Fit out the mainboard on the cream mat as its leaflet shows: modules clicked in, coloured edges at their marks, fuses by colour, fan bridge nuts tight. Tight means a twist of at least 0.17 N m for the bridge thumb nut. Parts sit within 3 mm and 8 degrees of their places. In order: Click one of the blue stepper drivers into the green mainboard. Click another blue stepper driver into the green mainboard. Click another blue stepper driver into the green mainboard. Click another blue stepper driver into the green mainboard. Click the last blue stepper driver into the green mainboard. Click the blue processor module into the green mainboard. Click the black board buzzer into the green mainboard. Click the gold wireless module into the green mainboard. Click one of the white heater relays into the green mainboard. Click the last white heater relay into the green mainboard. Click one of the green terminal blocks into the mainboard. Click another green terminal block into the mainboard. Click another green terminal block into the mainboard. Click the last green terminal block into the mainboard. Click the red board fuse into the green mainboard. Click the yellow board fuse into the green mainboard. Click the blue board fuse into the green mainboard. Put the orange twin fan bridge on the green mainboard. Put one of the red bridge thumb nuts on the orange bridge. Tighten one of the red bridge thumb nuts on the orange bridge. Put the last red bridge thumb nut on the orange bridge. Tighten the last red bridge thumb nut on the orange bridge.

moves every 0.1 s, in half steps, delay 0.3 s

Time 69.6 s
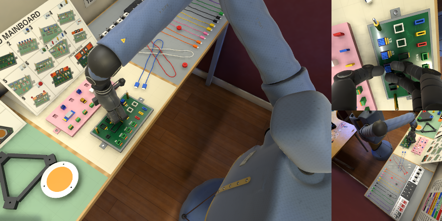C559 R453714376500600505565504425008t500482658i515519658m485507656e539592432

Ri500495500
R501488497i500494500
R499476498500498500500
R495472503500486500500
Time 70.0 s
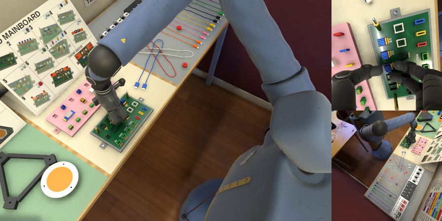C559 R453714376500600505565504425019t500480658i515525660m485518659e539592432

R488476507500470500500i500499500
R478480514498446501500e510484494
R469482522498426501500t500499500e511478488
R465486527497416499500t500500501i500499500e511472479
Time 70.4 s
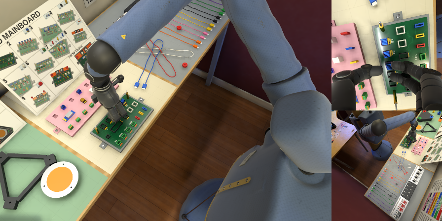C559 R453710377499600504571504429017t500480658i515520660m485518660e541590431

R465490527497412499500e503478479
R465492527497410499500t500501500e498484482
R464494525496410498500e492488479
R462496526496410498500e486480459
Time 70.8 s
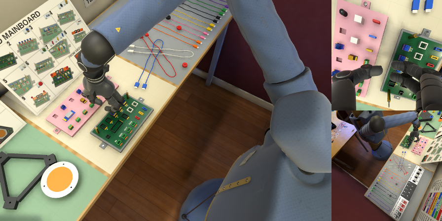C559 R446707382498600501597502476017t500479659i515519660m485518660e543585428

R460496527498410497500e482476448
R462496526499408498500e474480443
R461496529499408498500e468486442
R461498529500406496500
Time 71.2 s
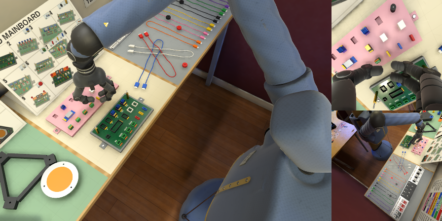C559 R438706388500600497591501541016t500480659i515518660m485518660e541581421

R460500527500404496500
R460500527502404496500
R463502528503410498500
R465502524503416498500e461506442
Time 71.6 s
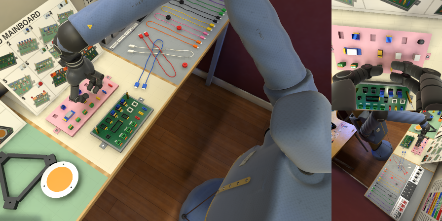C559 R430706395505600497544500590016t500480659i515518660m485518660e535576408

R467504523503420498500e463518467
R469506522503426498500e465526486
R476510518503440498500e472526496
R486512508503462501500e479520501
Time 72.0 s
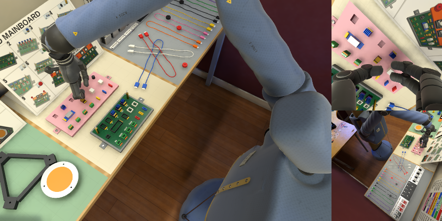C559 R422706401508600503481499598016t500480659i515518660m485518660e527575393

R494508501503480501500e488514503
hold
R501500497
hold
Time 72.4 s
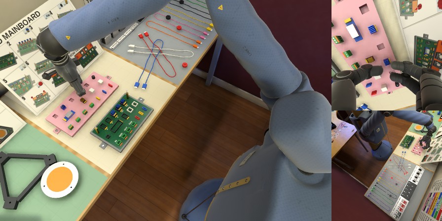C559 R417709404507600507446498584016t500480659i515518660m485518660e522579391

hold
R499504498499502498500
R498510497501502497500
R501516497501500497500
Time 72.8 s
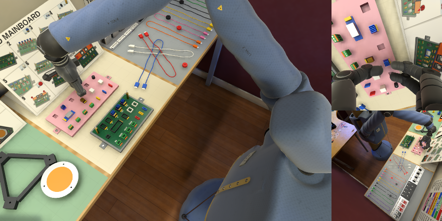C559 R417710404507599508444497583016t500480659i515518660m485518660e522580392

R501516497
R502512499
R502508499
R502504499
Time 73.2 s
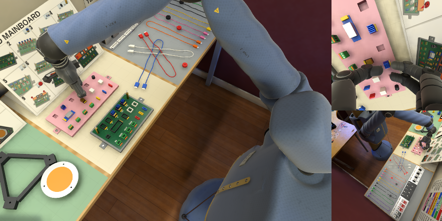C559 R417713404508599507445499583016t500480659i515518660m485518660e520581391

Rt500504500i500496500m500496500
Rt500505500i500495500m500495500
Ri500495500
Rt500504500i500495500m500495500
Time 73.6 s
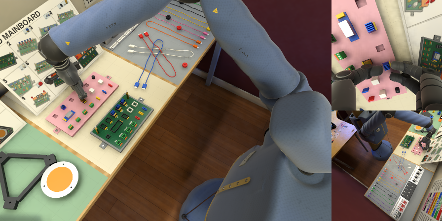C559 R417715404508599507445499583015t500480659i515518660m485518660e520582392

Rt500499500i500498500m500495500
Rt500498500i500500499m500495500
Ri500500499m500495500
Rt500503498i500498499m500500499
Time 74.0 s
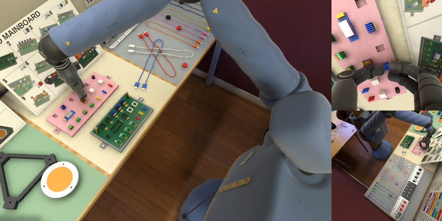C559 R417715404508599507445498583006t500485659i515514661m485512660e520582392

Rt500506498i500496499m500499499
Rt500507497i500494498m500498498
hold
Rt500506497i500492497
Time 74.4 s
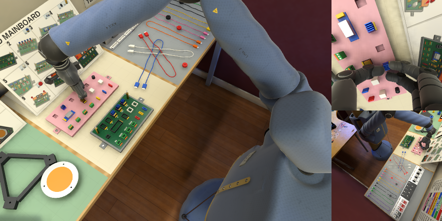C559 R417715404508599507445498583004t500484658i515513660m485508659e520582392

R501500497
R501504497
R501506497
R501494497
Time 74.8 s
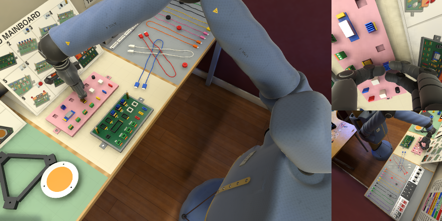C559 R417715404508599507445498583002t500485659i515514661m485506658e520582392

R501478497499502498500
R506470494500514500500
R510470486502530499500
R520476478502552499500
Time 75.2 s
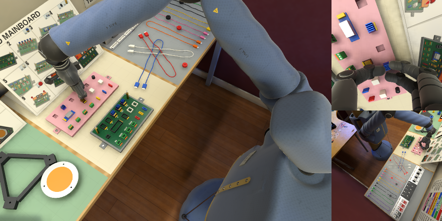C559 R417714404508599507445499583002t500486659i515514661m485506658e520582392

R524482471500572500500e508514542
R529484468501586502500e509526567
R533488463502592499500e510532572
R535490462502596499500e512532568
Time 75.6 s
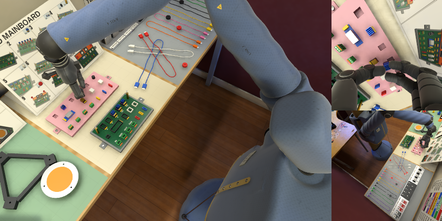C559 R420709401510599505471498596002t500486659i515514661m485506658e522581393

R534492460500596500500e515532569
R533494463500592500500
R532494464500590500500i500491495m500499500
R532496464499588498500
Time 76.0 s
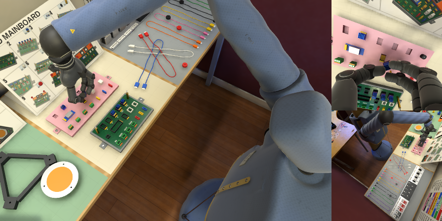C559 R427707394511599499538497592002t500486659i515514661m485506658e526585408

R532496464499588498500
R530496465500588500500
R531496467498586501500e523534556
R531498467498584501500
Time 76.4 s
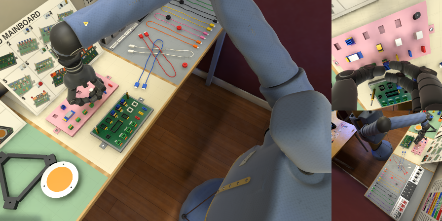C559 R433706386508599492587497550002t500486659i515514661m485506658e531592423

R531500467498584501500
R530500465500584500500
R530500465499584498500
R530502465497584499500e509524525
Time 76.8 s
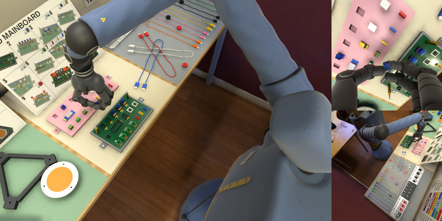C559 R440706379501599489599498489002t500486659i515514661m485505658e537598435

R528504469498576501500e511506514
R524504474498562501500e507502507
R515508479500542500500e499508506
R507512489499522498500e494514506
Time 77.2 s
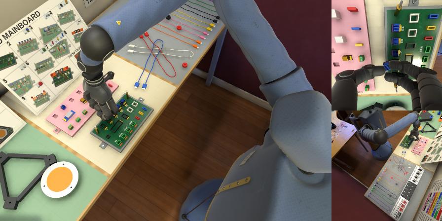C559 R446707372494599490575498434002t500486659i515514661m485505658e539604442

R502510496
hold
hold
hold
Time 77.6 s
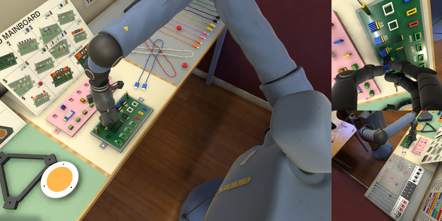C559 R448709369492599492555497416002t500486659i515514661m485505658e540605443

R501502494
R503506493503500501500
R501506494
R501504497
hold
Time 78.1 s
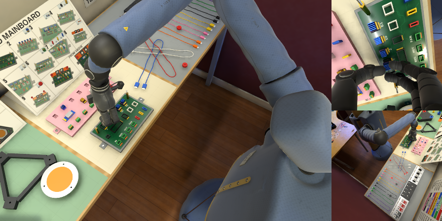C559 R449710369493599491555497417002t500486659i515514661m485505658e540605443

R501502497
R501502497
R501502497
hold
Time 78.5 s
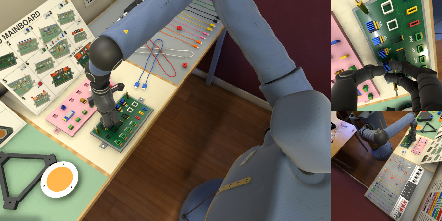C559 R449711369492599493555498416002t500486659i515514661m485505658e539606443

hold
R501504497499498498500t500508496i500488493m500498498
R501506497498496497500t500510495i500487492m500496498
R500508496498496497500
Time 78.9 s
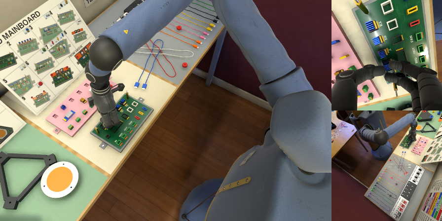C559 R449711369492599493555498416002t500485659i515514661m485505658e539606443

R500512496
R501514497
R501516494
R501516494
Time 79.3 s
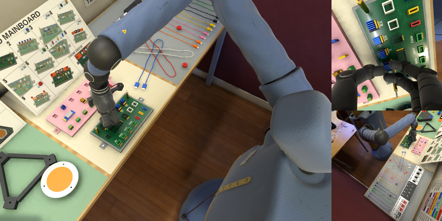C559 R449712368494599491557496418000t500486659i515514660m485502656e538607443

R501518494
R500522496t500511494i500488496
R500524496
hold
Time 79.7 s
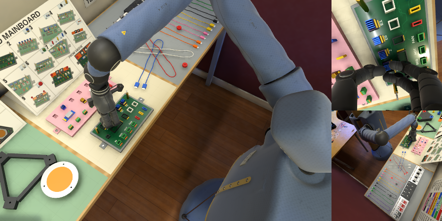C559 R449713369494599491557496418000t500486658i515514659m485502656e538607443

hold
R501510494
R502500496t500508496i500491498
R502498496t500503498i500497499
